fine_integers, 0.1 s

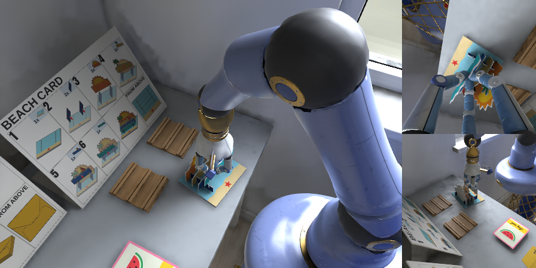R 394 21 87, -2 0 -100, 99 12 -2, 0, tips 0 -9 146, 6 4 146, -6 4 146. Camera 112 352 796, 43 -43 -79, -71 -70 0
39426,2084,8682,-20673,-23391,182,0,0,-862,14622,551,425,14593,-586,438,14567

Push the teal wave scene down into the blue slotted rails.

39395,2042,7865,-20679,-23407,201,0,0,358,13981,-840,-514,13584,815,-433,13640
